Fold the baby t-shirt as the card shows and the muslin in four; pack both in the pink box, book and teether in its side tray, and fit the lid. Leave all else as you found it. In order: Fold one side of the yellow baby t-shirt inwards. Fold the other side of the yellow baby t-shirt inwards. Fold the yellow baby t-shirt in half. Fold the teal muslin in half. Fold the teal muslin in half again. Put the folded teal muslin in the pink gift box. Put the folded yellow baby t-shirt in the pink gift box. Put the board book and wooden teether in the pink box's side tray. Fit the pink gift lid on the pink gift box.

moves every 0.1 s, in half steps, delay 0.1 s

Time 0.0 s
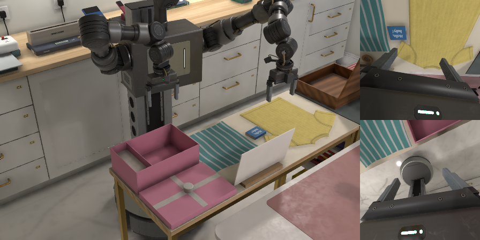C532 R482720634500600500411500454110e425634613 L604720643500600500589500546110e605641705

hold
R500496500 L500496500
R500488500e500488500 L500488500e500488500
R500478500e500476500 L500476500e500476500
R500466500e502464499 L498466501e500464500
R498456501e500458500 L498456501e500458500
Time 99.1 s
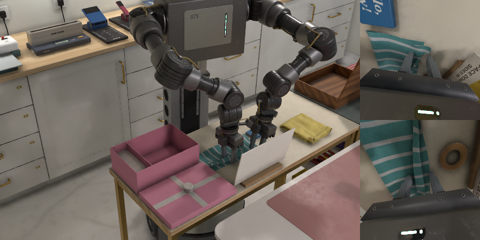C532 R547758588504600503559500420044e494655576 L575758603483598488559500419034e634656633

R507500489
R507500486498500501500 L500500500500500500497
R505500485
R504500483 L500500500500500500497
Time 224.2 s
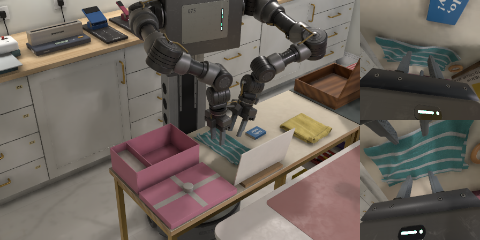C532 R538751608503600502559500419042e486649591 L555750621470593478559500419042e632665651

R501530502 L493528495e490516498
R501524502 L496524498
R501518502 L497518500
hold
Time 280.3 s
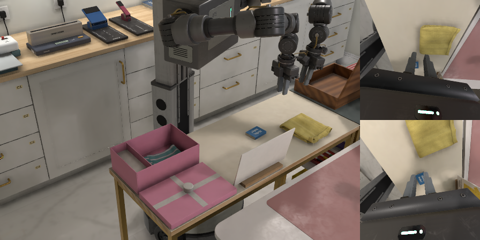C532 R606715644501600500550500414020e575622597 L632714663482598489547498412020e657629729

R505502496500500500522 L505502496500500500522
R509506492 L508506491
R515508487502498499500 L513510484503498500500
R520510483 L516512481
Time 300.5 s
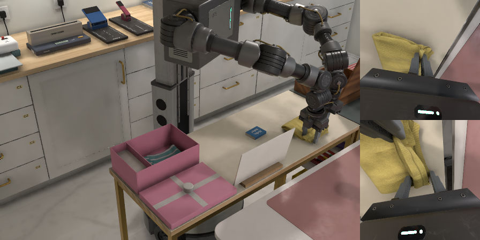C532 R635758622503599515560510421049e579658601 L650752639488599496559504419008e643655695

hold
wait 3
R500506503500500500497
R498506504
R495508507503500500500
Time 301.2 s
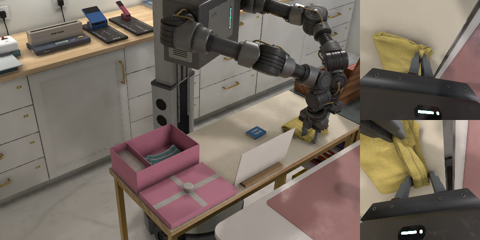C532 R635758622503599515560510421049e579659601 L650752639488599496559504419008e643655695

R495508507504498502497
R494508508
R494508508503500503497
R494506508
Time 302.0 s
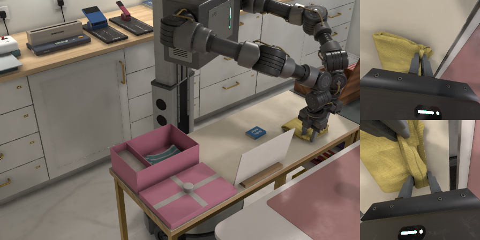C532 R634758624501598518560514421037e579659601 L650751639488599496559504419008e643655695

R500508500500500500497
hold
R499508498499500498497
hold
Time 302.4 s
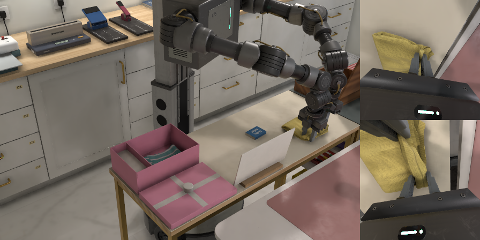C532 R634758624501598519560515421032e579659601 L650751639488599496559504419008e643655695

hold
R502508499500500500495
R500508500
R498510501501500502495
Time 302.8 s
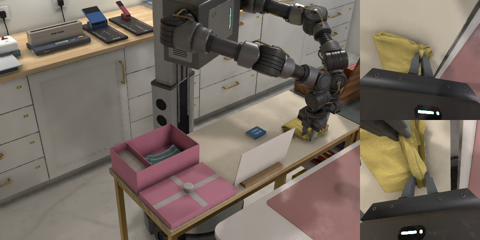C532 R633758625501598519560515422026e579659601 L650751639488599496559504419008e643655695

R497508503503498503500
R497508503503498503495
R495508504503500503500
R495508504501500502495
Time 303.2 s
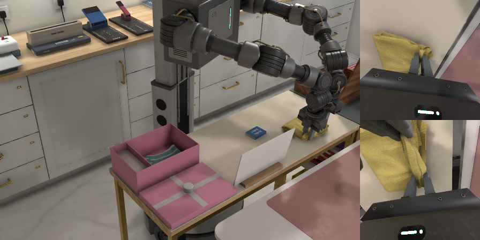C532 R633758625499598521561517422018e579659601 L650751639488599496559504419008e643655695

R497508503501500502500
R497508500500500500495
hold
R497510500500500500496
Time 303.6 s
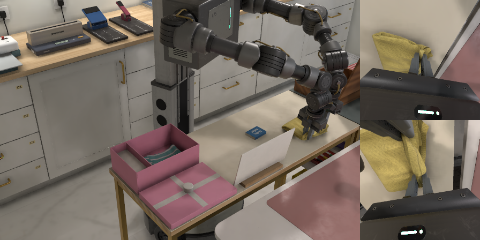C532 R633758626499597522560519422013e579660602 L650751639488599496559504419008e643655695

hold
R497508500
hold
R497508500498500501497
R497508500498500501497
R497508500500500500497
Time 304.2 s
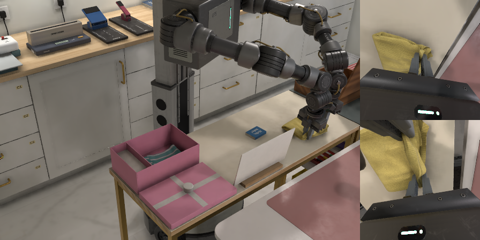C532 R633758626499597522560519422012e579660601 L650752639488599496559504419008e643655695

R497508500500500500497
R496508498500500500497
hold
R499508498498500501497
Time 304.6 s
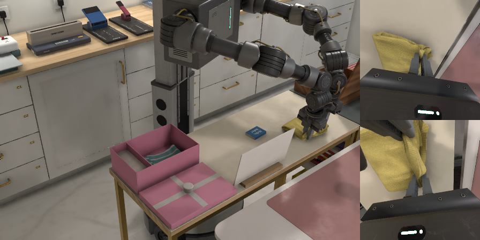C532 R633758626499597522560519423012e579660601 L650751639488599496559504419008e643655695

hold
R497508500500500500497
R497508500500500500500
hold
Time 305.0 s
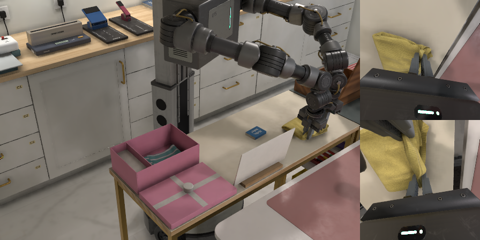C532 R633758626499597522560518422011e579660601 L650751639488599496559504419008e643655695

hold
R497504500 L500498500
R496498501497500500500 L498496501
R496490501496500498500 L497492503
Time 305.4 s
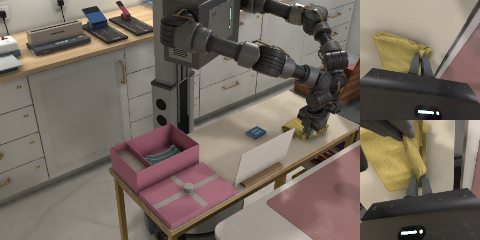C532 R633758626499597522560518422011e579659601 L650751639488599496559504419008e643655695

R494482502495500497497 L497488505
R495474504493502495500 L497486505
R495472504493502495500 L495486504
R497472503495502497500 L495486504
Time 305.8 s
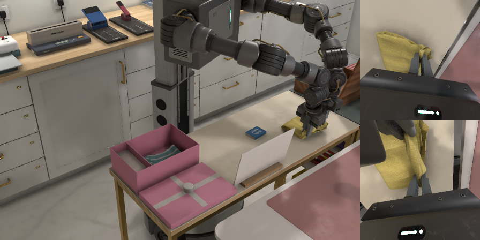C532 R632754627501598518560514421009e578656599 L650749640488599496559504419008e645654697

R497474503495500497500 L497486505
R495476504495500497500 L497488505501500502500
R498476504495500497500 L497488505
R498480504497500497500 L495490504
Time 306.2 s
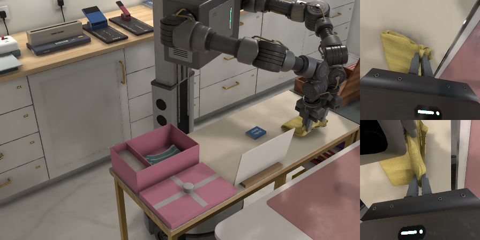C532 R631749627504599514560509421009e578652596 L649746641488599497559505419008e646652698

R497484503497500497500 L497492503
hold
hold
L498500501
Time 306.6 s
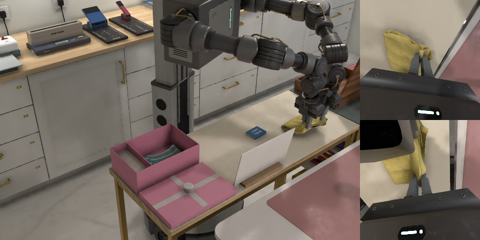C532 R631746628505599513560507421009e577650595 L649745641487599497559505419008e646651699

R500500500
hold
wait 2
R497494503499502498500 L498498501
R495488507497504497500 L498496504
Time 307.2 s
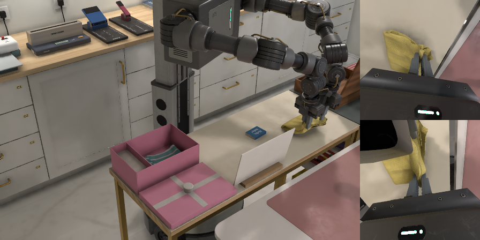C532 R631746628505599513560507421009e577650595 L648745641487599497559505419008e646651699

R492484509496504498500 L495490507
R492482512 L493484511
R490480513499500498500 L490480513
R489480515 L490478516
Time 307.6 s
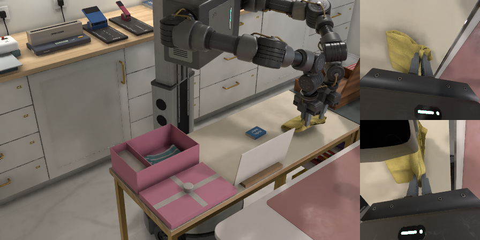C532 R630743629507599511559505419009e577648594 L648743642487599497559505419008e647649700

R487476516 L487476516
R486472517 L486474517499500498500
R484470521e499474498 L484470521
R483468523497500500500 L483468523
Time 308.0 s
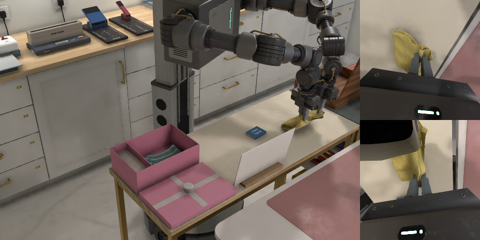C532 R627739632507599511559504419009e576645593 L645739646488599496559504419008e650646705

R481466527 L481468527499500498500e513476531
R479468528497500497500 L479468528e516472534
R477470528497500497500 L477468528496500498500e514474538
R477470528496500498500 L477470528
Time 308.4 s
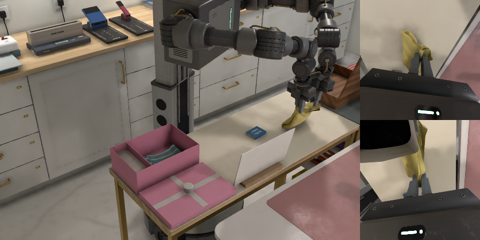C532 R624732638508599509559503419009e576639594 L642732651489599495559502419008e653641711

R480468525 L478470527499500498500
R484466521499500498500 L481466521499500498500
R485468513 L485466513
R485464505500502500500 L487464503500502500500
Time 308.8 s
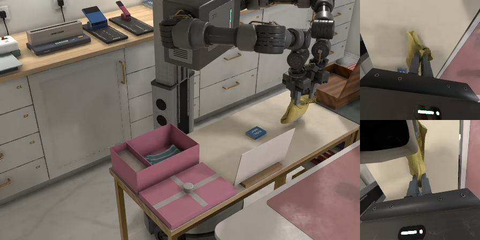C532 R620726643509599507559500419009e576635594 L638726656491599493559500419008e655637718

R483462499500506500500 L486462496500504500500
R479462497500508500500 L484460490500508500500
R475460492500508500500e488466489 L480460486500510500500
R474460491498510501500 L479460484501512502500e487460479
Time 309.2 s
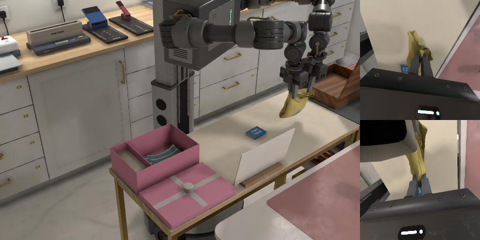C532 R616718643510599507556500417009e574630593 L635718656491599493557499418008e655632718

R472460489500512500500 L477462483501512502500e483452477
R472464489500512500500 L479466481500512500500e482458479
R475464487500512500500e479464484 L478464477500512500500
R477466485500512500500e477454488 L480466477500510500500
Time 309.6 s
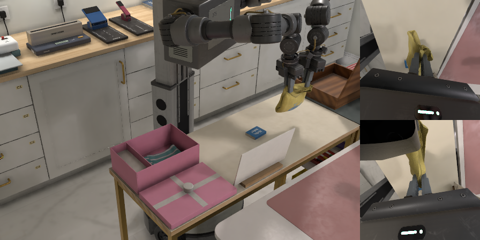C532 R611711641511599506550500413009e571624589 L630711653490599494550500413007e651624714

R477468483500512500500e475458487 L482468476500512500500
R479468481498512501500e477466485 L485468473500512500500
R482472479498512501500e479476484 L485472470500512500500
R483476477500510500500 L487474469500510500500
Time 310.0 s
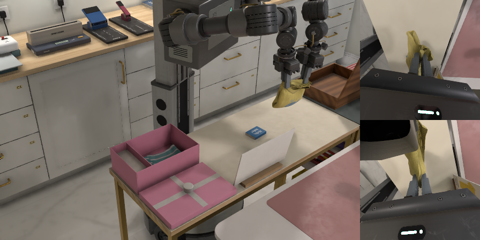C532 R606704638511599505542500409009e566616587 L627704648489599495543500410007e648619709

R485480479500510500500 L487478472500510500500
R487480482500510500500 L491480474500510500500
R490482485500510500500 L492484478500510500500
R491486487501508502500 L493486482500508500500
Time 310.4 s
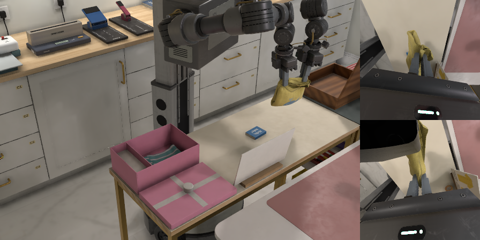C532 R603699634512599504536500407009e562613584 L624699642489599496536500407007e644616704

R492490488501506502500 L494490484500506500500
R494492490500504500500 L495492485499504498500
hold
R499498498
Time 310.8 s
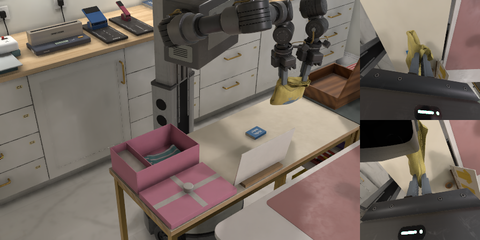C532 R602697631511599504532500405009e559611581 L623697638489599496532500405007e641614701

hold
hold
hold
hold
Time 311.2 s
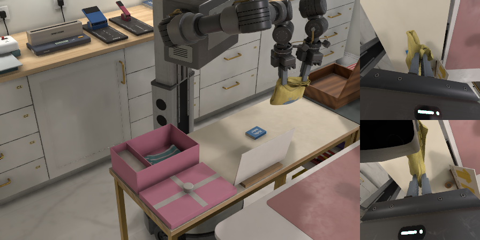C532 R602697631511599504532500405009e559611581 L623697638489599496532500405007e641614700

hold
hold
hold
hold
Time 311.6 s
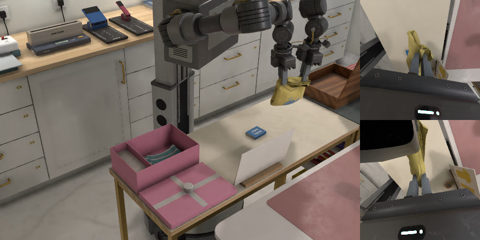C532 R602697631511599504532500405009e559611581 L623697638489599496532500405007e641614700

hold
R500500500500502500500
hold
hold
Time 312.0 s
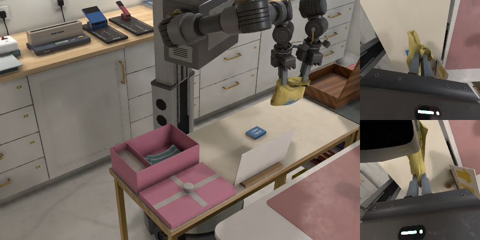C532 R602697631511599504531500405009e559611581 L623697638489599496532500405007e641614700

B500500497
B500500490
B500500480
B500500472
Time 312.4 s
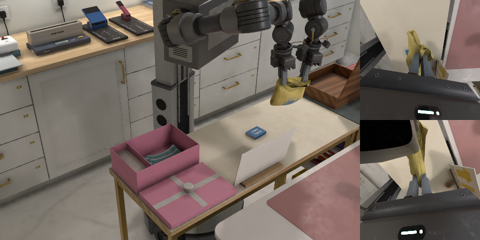C532 R601697630511599503530500405009e558611581 L622697637489599496531499405007e641614699

R497498497 L497500497500502500500 B500500464
L497500497 B500500456
B500500449
R497500500 L497498500 B500500443
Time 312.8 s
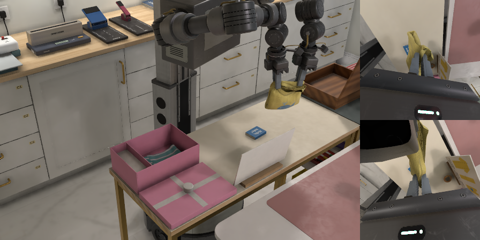C532 R593697622512599502520500402009e545611577 L615697626488599497520499402007e640614686

B500500438
B500500432
L499500498 B500500427
B500500423
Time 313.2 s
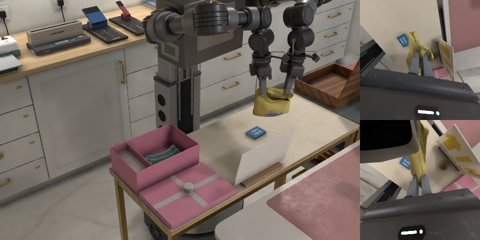C532 R576697609512599500502500400009e521611574 L598697610488599499502499400007e634614664

R497500500 L497500500 B500500420
B500500418
B500500416
R498498501 B500500416
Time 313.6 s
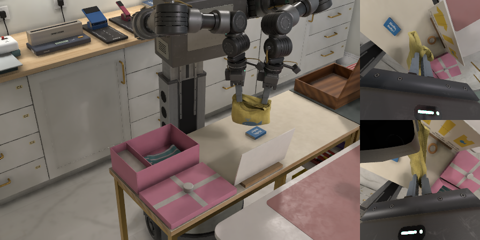C532 R552697597512599497478500402009e490611576 L573697593488599502479500402007e621614637

B500500415
B500500417
B500500418
B500500421
